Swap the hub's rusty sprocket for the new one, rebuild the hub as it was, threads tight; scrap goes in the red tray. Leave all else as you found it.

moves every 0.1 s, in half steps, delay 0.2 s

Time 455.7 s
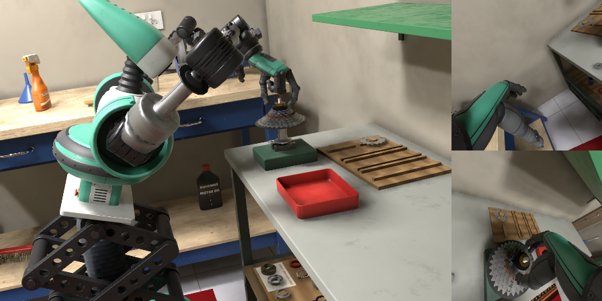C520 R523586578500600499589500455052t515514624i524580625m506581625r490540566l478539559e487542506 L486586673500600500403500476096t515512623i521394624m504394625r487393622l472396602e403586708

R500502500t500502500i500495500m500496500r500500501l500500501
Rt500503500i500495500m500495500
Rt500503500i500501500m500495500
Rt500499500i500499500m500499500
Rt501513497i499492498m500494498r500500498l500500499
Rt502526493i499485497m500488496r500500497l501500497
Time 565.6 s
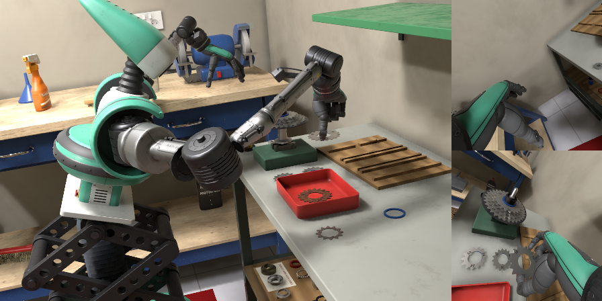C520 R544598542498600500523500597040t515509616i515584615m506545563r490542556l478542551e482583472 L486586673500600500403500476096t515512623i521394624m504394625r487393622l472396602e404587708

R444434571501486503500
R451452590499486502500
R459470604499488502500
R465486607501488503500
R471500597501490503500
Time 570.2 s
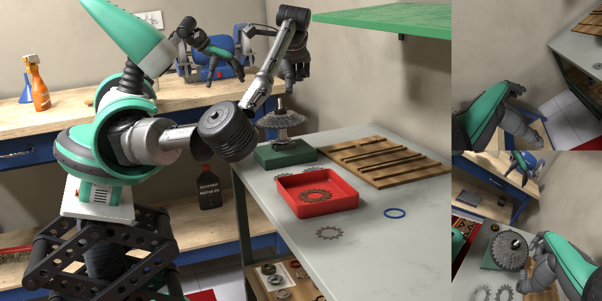C520 R530578561495600500513501599028t516517609i516576609m506544574r490541566l479539560e489575481 L486586673500600500403500476096t515512623i521394624m504394625r487393622l472396602e404587708

R542508390499518497500t501505497i501495497m500500498r500500498l500500498e468506467
R542508390499520497500t500500498i500500499m500500501r500500501l500499500e471506471
R540506389499520497500t500502498i500497498m500500501r500501500e473502475
R540506389498520496500t500498500i500502501m500500502r500500502 Le504502500
R542506390498520496500t500499500
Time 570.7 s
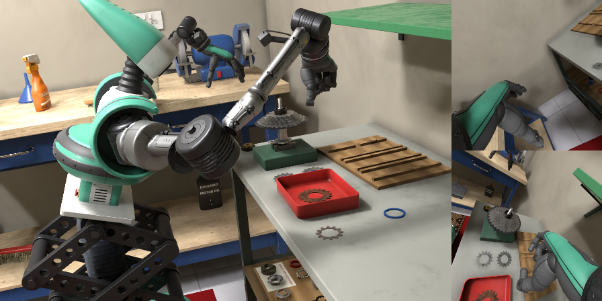C520 R540579533497600501530500595022t516521607i517573607m506544572r490540564l478539558e480578471 L486586673500600500403500476096t515512623i521394624m504394625r487393622l472396602e404586708

R541510392499520497500
R543522393498520499500
R546538402498518499500
R549554413499516497500
R549576429
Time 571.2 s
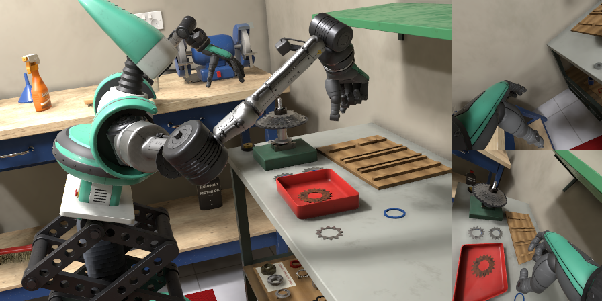C520 R551582504499600501546500589025t516519606i517574608m506544574r490540566l478539559e475579467 L485586673500600500403500476096t515512623i521394624m504394625r487393622l472396602e404587708

R548590442
R546600458
R543606470
R539608477498500499500
R533602480
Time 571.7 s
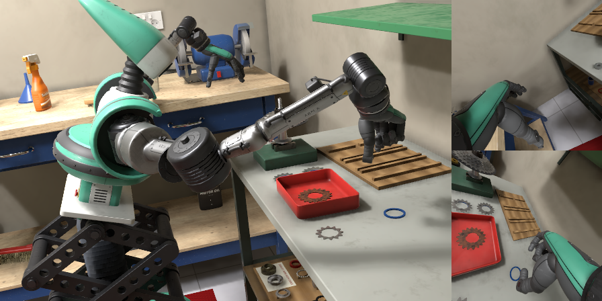C520 R563601486499600501553499585025t516519606i517574608m506544574r490540566l478539559e477583468 L486586673500600500403500476096t515512623i521394624m504394625r487393622l472396602e404587708

R519586488e502516504
R508566495e497510498
R501536498
hold
hold
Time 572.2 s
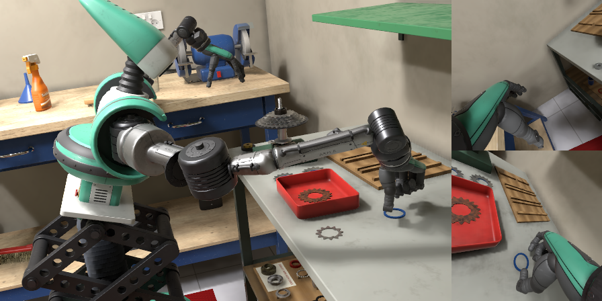C520 R570624482500600500552500585025t516519606i517574608m506544574r490540566l478539559e479588470 L486586673500600500403500476096t515512623i521394624m504394625r487393622l472396602e404586708

hold
hold
R500510500498502499500
R502520501
R501522503
R500516500
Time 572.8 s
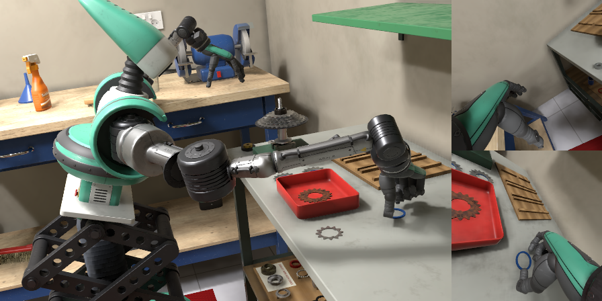C520 R570626482500600500553500585025t516519606i517574608m506544574r490540566l478539559e479588470 L486586673500600500403500476096t515512623i521394624m504394625r487393622l472396602e404586708

R500508500
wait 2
Rt501503500i500497500
Rt501505500i500495500
hold
Ri500495500
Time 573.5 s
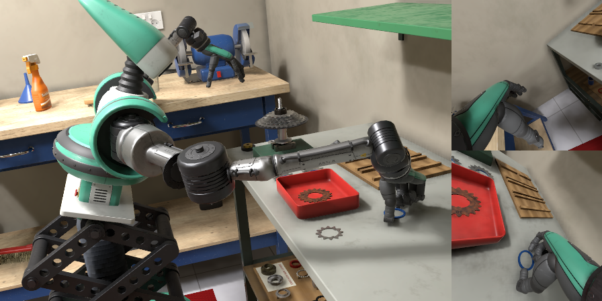C520 R570629482500600500553500585024t516519606i517574608m506544574r490540566l478539559e478589469 L486586673500600500403500476096t515512623i521394624m504394625r487393622l472396602e404586708

R498504499t500500499i501498499m500500499r500500499
Rt500502499i501496498m500500497r500500497l501501498
hold
R500498500t500504499i500495499m500500497r500500497l501501497
R500494500m500500497r500500497
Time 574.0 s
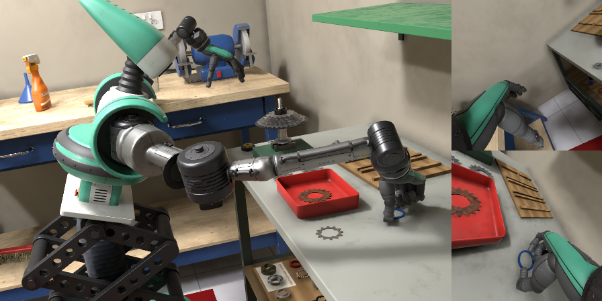C520 R570629482500600500553500585021t517521606i517571607m506544572r490540564l479539558e478589469 L486586673500600500403500476096t515512623i521394624m504394625r487393622l472396602e404586708

R500490500m500500497l500500498
R500490500m500500497r500500497l500500498
hold
Rm500500497r500501497l500501498
hold
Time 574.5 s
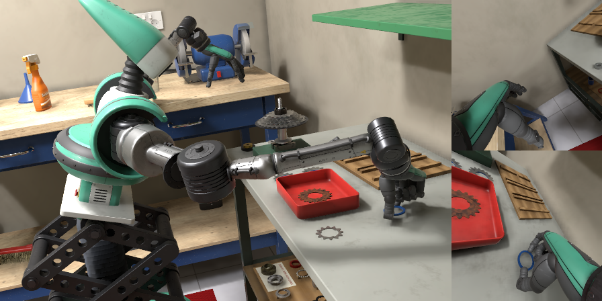C520 R570627482500600500553500585021t517521607i517571608m506544568r490540561l479540555e478589469 L486586673500600500403500476096t515512623i521394624m504394625r487393622l472396602e404586708

hold
R497484501m500501498r500501499l500501499
R497466501
R494452503
R489446507
R478430513502500501500
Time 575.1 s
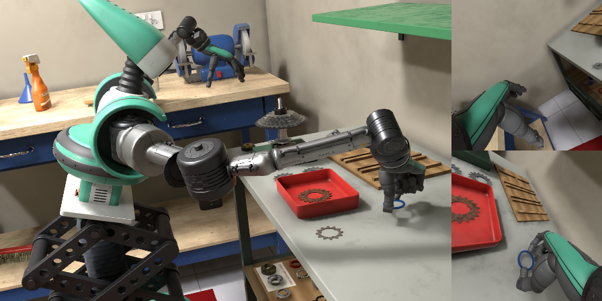C520 R570622482500600499553500585021t517521607i517571608m506545564r490542558l478541553e479588469 L486586673500600500403500476096t515512623i521394624m504394625r487393622l472396602e404586708

R471416518
R464404521
R463400523501500503500
R461400530e496470500
R460406539
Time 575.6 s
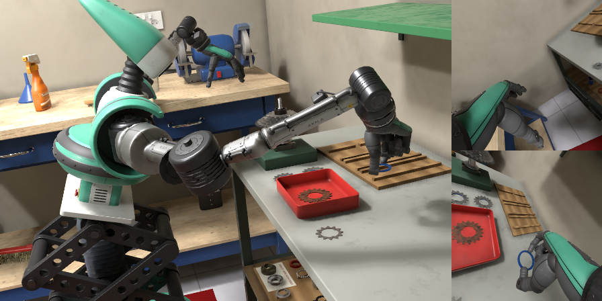C520 R564602486500600500553500585021t517521607i517571608m506545564r490542558l478542553e476584468 L486586673500600500403500476096t515512623i521394624m504394625r487393622l472396602e404586708

R456418555
R453434572502500501500
R454454586
R456470597502500504500
R458486603
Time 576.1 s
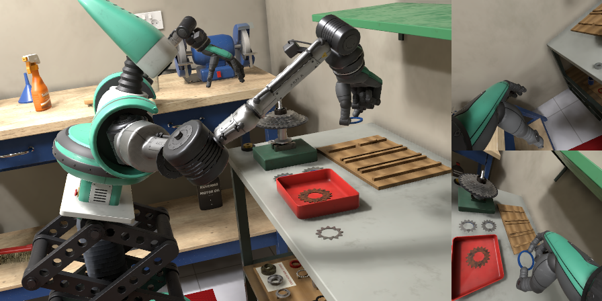C520 R553580500499600501554500584021t517521607i517571608m506545564r490542558l478542553e475579467 L486586673500600500403500476096t515512623i521394624m504394625r487393622l472396602e404586708

R460496607e503494502
R460500607
R460498607
R460498607
R459500604502500501500
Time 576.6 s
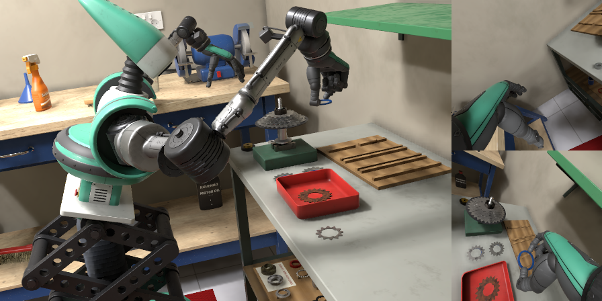C520 R543577527498600501554500584021t517521607i517571608m506545564r490542558l478542553e476578468 L486586673500600500403500476096t515512623i521394624m504394625r487393622l472396602e404586708

R458500606503498502500e527484525
R460498607
R460498607502500501500
R461498605
R461498600502500501500
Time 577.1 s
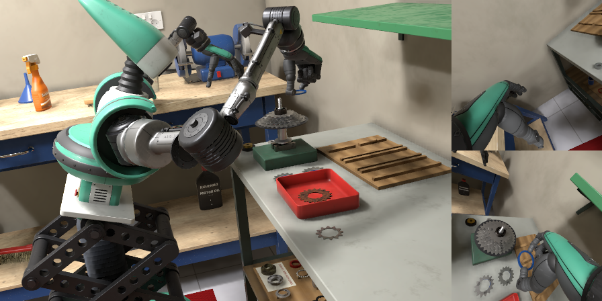C520 R533576554497600502553500585021t517521607i517571608m506545564r490542558l478542553e482575474 L486586673500600500403500476096t515512623i521394624m504394625r487393622l472396602e404586708

R465502591e530478543
R474518568
R482534543
R492550521
R497558505
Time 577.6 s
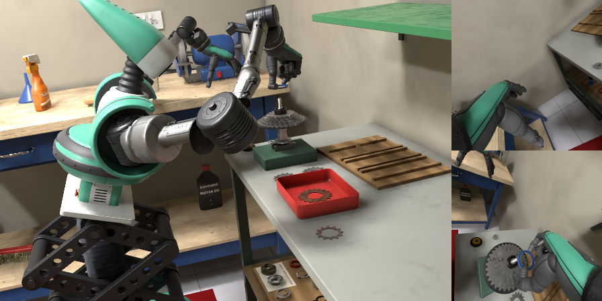C520 R524578577496600502553500585021t517521607i517571608m506545564r490542558l478542553e490571484 L486587673500600500403500476096t515512623i521394624m504394625r487393622l472396602e404587708

R501556498
R501546498
R501528498
hold
hold
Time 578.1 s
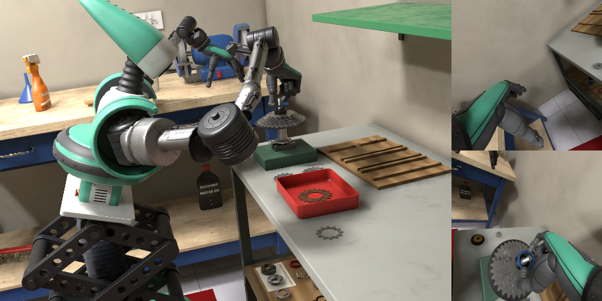C520 R524590578496600503553500585021t517521607i517571608m506545564r490542558l478542553e490576482 L486586673500600500403500476096t515512623i521394624m504394625r487393622l472396602e404586708

hold
R500506500
R500510500
R500510500
R500506500
R498508499
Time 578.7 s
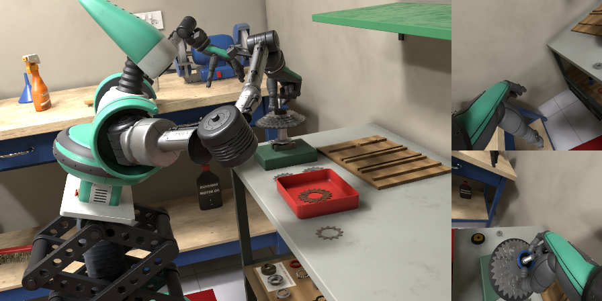C520 R524592578496600503553500585021t517521607i517571608m506545564r490542558l478542553e490577482 L486586673500600500403500476096t515512623i521394624m504394625r487393622l472396602e404586708

R498510499
hold
hold
hold
R500506500
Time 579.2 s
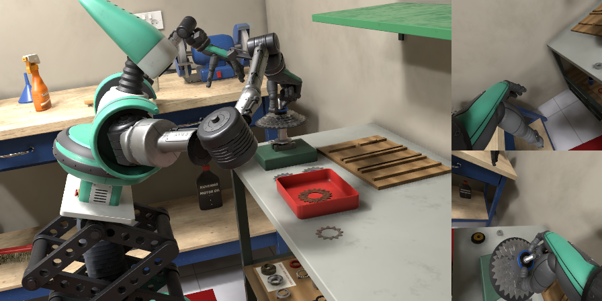C520 R524593578496600503553500585021t517521607i517571608m506545564r490542558l478542553e490578481 L486586673500600500403500476096t515512623i521394624m504394625r487393622l472396602e404586708

R500510500
R500514500
R498514499t500502499i501496498
Rt500501500i500499500
Rt500499500i500501500
Rt500498500
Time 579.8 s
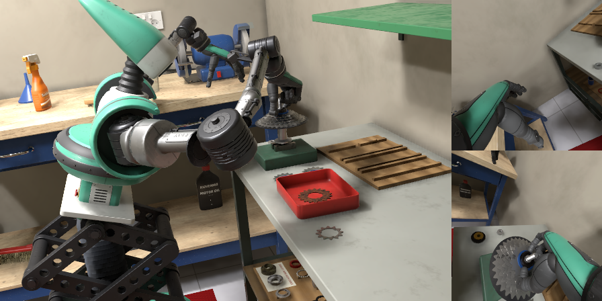C520 R524595578496600503553500585021t517521607i517571608m506545564r490542558l478542553e489578481 L486586673500600500403500476096t515512623i521394624m504394625r487393622l472396602e404586708

Rt500497500i500502500
Rt500497500i500503500
hold
hold
R499500502
R499488502
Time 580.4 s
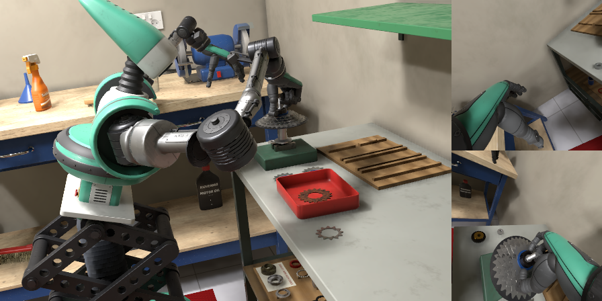C520 R524595578496600503553500585027t517518607i517575608m506545564r490542558l478542553e489579481 L486586673500600500403500476096t515512623i521394624m504394625r487393622l472396602e404586708

R500474500
R498450499e505474512
R498434496t499498501i499503500e504466514
R506430482t498493507i498509507m500499505r500499504l501498503
R517442464498500499500m500500506l500499503
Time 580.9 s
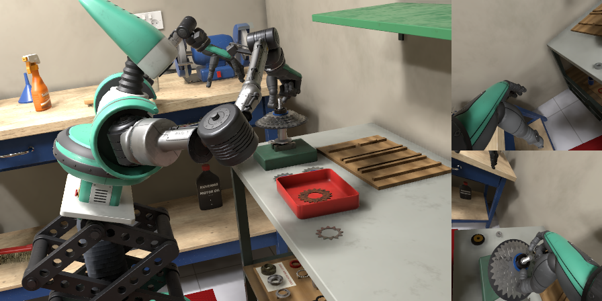C520 R524588578496600503553500585027t517518607i517575608m506545564r490542558l478542553e490576482 L486586673500600500403500476096t515512623i521394624m504394625r487393622l472396602e404587708

R534470434m500500506l500500503
R547498412497502498500t500498502m500500505r500500502l500500503
R554520402495502497500m500499504r500500502l500500502
R552536405m500499503r500500502
R541560422497500498500r500500502l500500501e463526457
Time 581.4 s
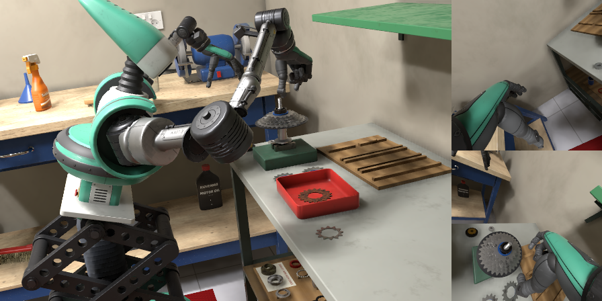C520 R531579563498600501554500584038t515510614i515584615m506544572r490541562l478540557e487574480 L486587673500600500403500476096t515512623i521394624m504394625r487393622l472396602e404586708

R532586442m500500501r500500502e462524461
R518604466r500500502
R508612486l500499501
R502616497l501499502
R500612500499500497500
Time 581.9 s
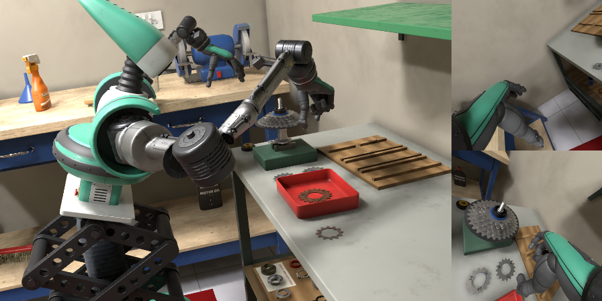C520 R540598548499600499554501584038t515510614i515584615m506543574r490540565l478540558e478581470 L486586673500600500403500476096t515512623i521394624m504394625r487393622l472396602e403586708

R500594500
R498572499
R498546499
R500528500
R500512500
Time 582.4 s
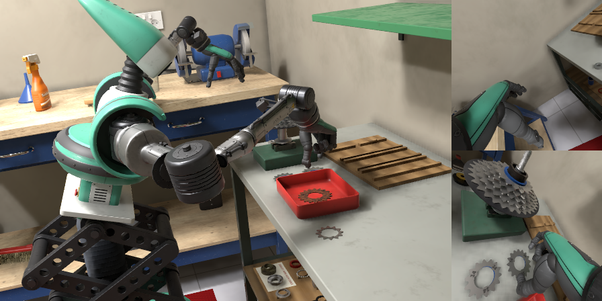C520 R540621548499600499554501584038t515510614i515584615m506543574r490540566l479539560e473587466 L486586673500600500403500476096t515512623i521394624m504394625r487393622l472396602e403586708

R500506500
hold
hold
R500510500
R500518500499500502500
R500522500
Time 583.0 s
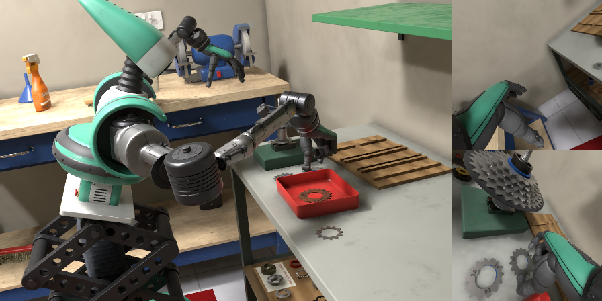C520 R540624548500600499554501584038t515510614i515584615m506543574r490540566l479539560e473588465 L486586673500600500403500476096t515512623i521394624m504394625r487393622l472396602e403586708

R499516502
hold
hold
Rt500502500i501497500
Rt500506499i501493499m500500498r500500499l500500498
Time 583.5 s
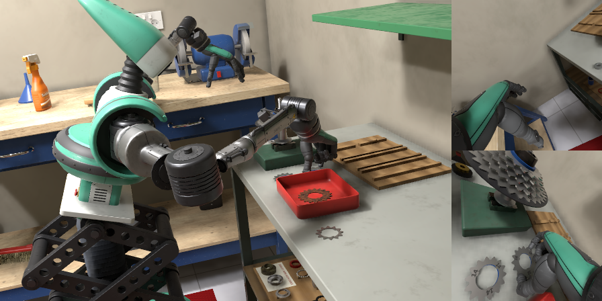C520 R540627548499600498554502584038t515510614i515584615m506543574r490540566l479539560e473588465 L486586673500600500403500476096t515512623i521394624m504394625r487393622l472396602e403586708

Rm500500497r500500497
Rl500500497
Rm500500497r500500497
Rt501506499i501495499l500501498
Ri501494499m500500497r500501498l500501498
Rt501508499i501493499
hold
Rt500510499i501492499m500501498r499501498l500500498
Ri501491498
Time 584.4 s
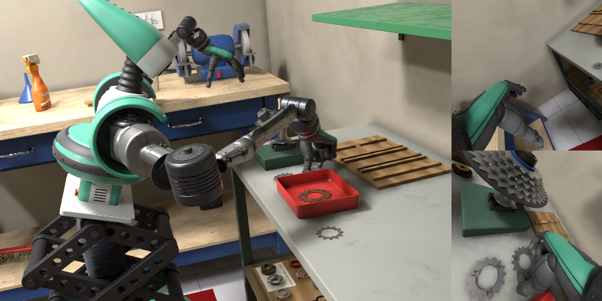C520 R540627548499600499554502584035t515512613i515581614m506543568r490541561l479540555e473588465 L485586673500600500403500476096t515512623i521394624m504394625r487393622l472396602e403586708

R501502498t500511498i501490498m500501498r500501498
R501500498
R500500500t500513498i501488498m500500498r500500498l500501499
R500498500
R498496499t501514498i502486497m500500498r499501498l500501498
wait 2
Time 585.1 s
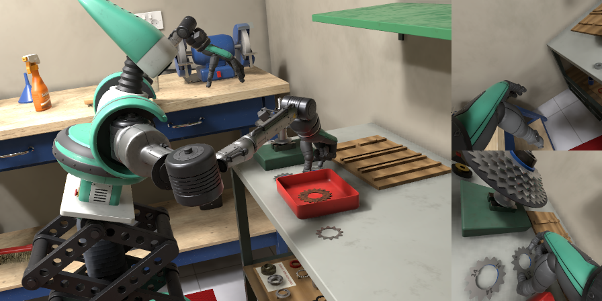C520 R540626548499600498554502584035t515512613i515581614m506545565r490542558l478541553e473588466 L486586673500600500403500476096t515512623i521394624m504394625r487393622l472396602e403586708

hold
R500484500
R499462502
R499438502502500501500
R500420500e510478506
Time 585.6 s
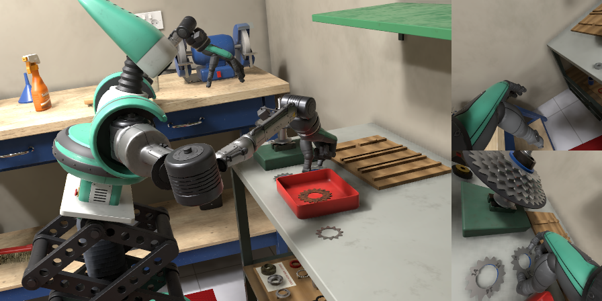C520 R540625547499600498554502584035t516512613i516581614m506545564r489543557l478542551e473588465 L486586673500600500403500476096t515512623i521394624m504394625r487393622l472396602e403586708

R501404498
R500392500501500503500
R498388503
R495390509501498503500
R486398524
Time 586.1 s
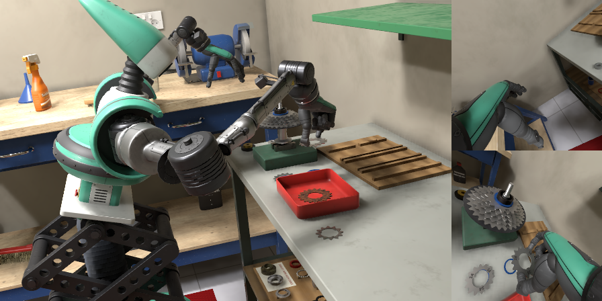C520 R540603548498600500554502584035t516512614i516581614m506545564r489543557l478542551e477583468 L486586673500600500403500476096t515512623i521394624m504394625r487393622l472396602e404586708

R474410545501498503500e535460539
R461436570e532462540
R453460588502500501500e531468542
R448484595501500503500e529476541
R450494592
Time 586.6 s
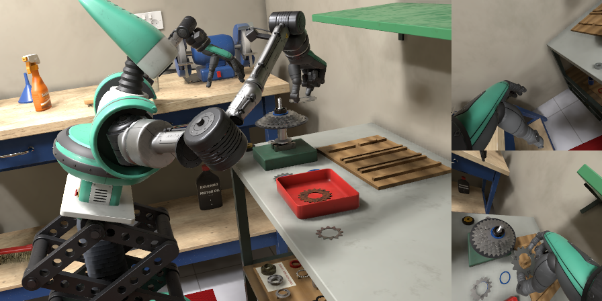C520 R535578556496600500553502585035t516512614i516581614m506545564r489543557l478542551e485575477 L486586673500600500403500476096t515512623i521394624m504394625r487393622l472396602e404586708

R458510575502498501500
R469524556
R484542530502500501500
R494552510
R500554500
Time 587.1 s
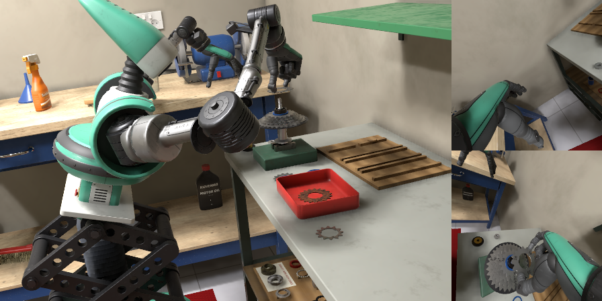C520 R524578577495600501552502585035t516512614i516581614m506545564r489543557l478542551e492571486 L486587673500600500403500476096t515512623i521394624m504394625r487393622l472396602e404586708

R501548498
R501530498
R500512500
Rt499514497m500500499r500500499
R498502499
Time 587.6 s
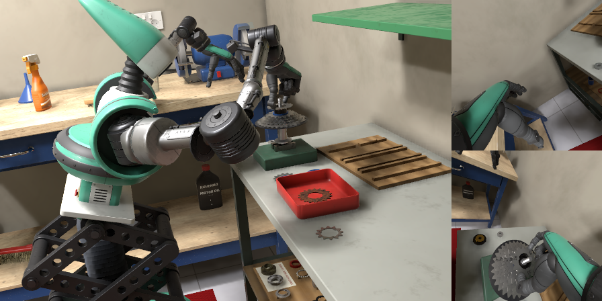C520 R524589579495600501552502585035t516512614i516581614m506545564r489543557l478542551e491576484 L486586673500600500403500476096t515512623i521394624m504394625r487393622l472396602e404586708

hold
R501504498
R503506499
R501508498
hold
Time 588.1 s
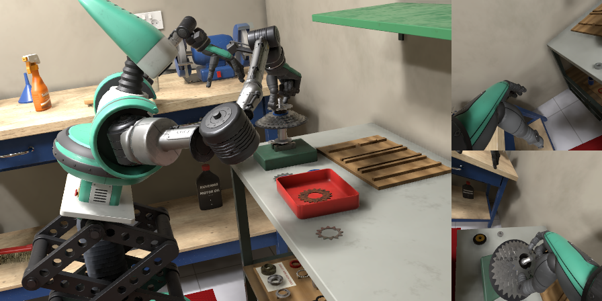C520 R523590578495600501552502585035t515512613i516581614m506545563r490543556l478542551e491576483 L486586673500600500403500476096t515512623i521394624m504394625r487393622l472396602e404586708

R500504500
R500506500
R500508500
R500512500
Rt501513498
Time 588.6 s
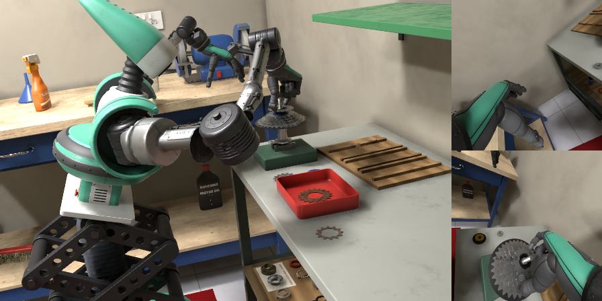C520 R524590578495600501552502585035t515512613i516581614m506545563r490543556l478542551e491577483 L486586673500600500403500476096t515512623i521394624m504394625r487393622l472396602e404586708

Rt501505499
Ri501490497
hold
Rt501504498i501489496
Rt501503499i501492497
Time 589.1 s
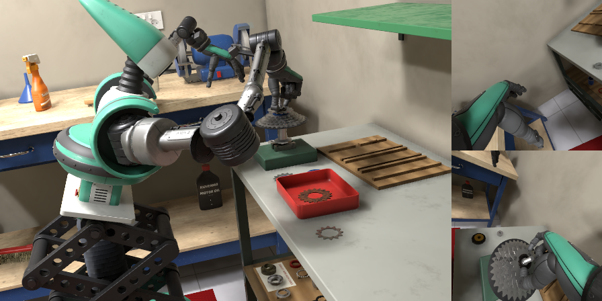C520 R524592579495600501552502585024t515522612i516578614m506545563r490543556l478542551e491577483 L486587673500600500403500476096t515512623i521394624m504394625r487393622l472396602e404586708

Rt500501500i500497500
Rt500500501i500500501
Rt500499502i500501503
Rt500497504i500501504
hold
